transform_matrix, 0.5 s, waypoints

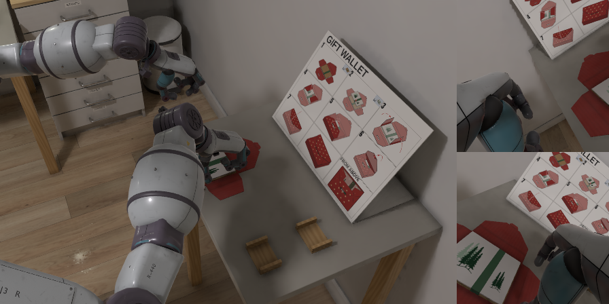R 633 177 872, 1 -4 -100, 96 27 -1, 43, tips 22 12 152, 23 98 146, 9 54 93. L 557 460 897, -1 3 -100, -96 -26 0, 12, tips 25 -35 133, 26 -81 135, 8 -54 93. Camera 491 -621 1820, 13 67 -73, 98 -18 0
right matrix: -0.265 0.964 0.006 0.633 0.963 0.265 -0.042 0.177 -0.042 -0.005 -0.999 0.872; gripper: 0.043; thumb: 0.022 0.012 0.152; index: 0.023 0.098 0.146; middle: 0.009 0.054 0.093
left matrix: 0.262 -0.965 -0.013 0.557 -0.964 -0.263 0.034 0.460 -0.036 0.003 -0.999 0.897; gripper: 0.012; thumb: 0.025 -0.035 0.133; index: 0.026 -0.081 0.135; middle: 0.008 -0.054 0.093

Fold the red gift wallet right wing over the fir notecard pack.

right matrix: -0.265 0.964 0.014 0.649 0.961 0.266 -0.076 0.120 -0.077 -0.007 -0.997 0.858; gripper: 0.019; thumb: 0.024 0.031 0.134; index: 0.025 0.084 0.135
left matrix: 0.261 -0.965 -0.018 0.571 -0.963 -0.262 0.065 0.413 -0.067 0.000 -0.998 0.861; thumb: 0.024 -0.035 0.134
